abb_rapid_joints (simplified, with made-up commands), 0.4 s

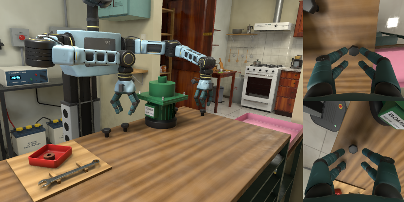R joints 85 39 -92 112 -96 86 -131, 416 -101 976, 0 1 -100, 91 42 1, 39, tips 19 -27 131, 19 27 131, -19 27 131, -19 -28 131. L joints 91 51 -104 73 -86 77 103, 555 347 950, 0 0 -100, 16 99 0, 25, tips 19 21 131, 19 -21 131, -19 -21 131, -19 21 131. Torso joints 751. Base. Camera 1072 -701 1253, -63 74 -25, 76 65 3
T_ROB_R: MoveAbsJ [84.8,38.9,-91.8,112.5,-96.0,86.4,-131.3], v10, fine, tool0;
T_ROB_R: g_MoveTo 38.7;
T_ROB_R: Set_thumb [18.8,-27.5,130.9];
T_ROB_R: Set_index [18.6,27.4,131.2];
T_ROB_R: Set_middle [-18.6,27.4,130.5];
T_ROB_R: Set_ring [-18.6,-27.6,130.6];
T_ROB_L: MoveAbsJ [91.1,50.6,-104.3,73.1,-85.6,77.1,102.7], v10, fine, tool0;
T_ROB_L: g_MoveTo 25.2;
T_ROB_L: Set_thumb [18.9,20.9,131.1];
T_ROB_L: Set_index [18.6,-20.5,131.1];
T_ROB_L: Set_middle [-18.6,-20.9,130.7];
T_ROB_L: Set_ring [-18.6,20.6,130.8];
Set_torso [750.8];
Set_base [0.0,0.0,0.0];

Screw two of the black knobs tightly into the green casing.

T_ROB_R: MoveAbsJ [82.3,38.8,-93.8,111.9,-99.0,84.0,-133.2], v80, fine, tool0;
T_ROB_R: g_MoveTo 38.8;
T_ROB_R: Set_thumb [18.3,-27.8,131.0];
T_ROB_R: Set_index [18.6,27.3,131.2];
T_ROB_R: Set_middle [-18.6,27.9,130.5];
T_ROB_R: Set_ring [-18.6,-28.0,130.6];
T_ROB_L: g_MoveTo 25.5;
T_ROB_L: Set_thumb [18.8,20.7,130.5];
T_ROB_L: Set_index [18.6,-20.9,131.2];
T_ROB_L: Set_middle [-18.6,-20.6,130.8];
T_ROB_L: Set_ring [-18.6,21.0,130.9];
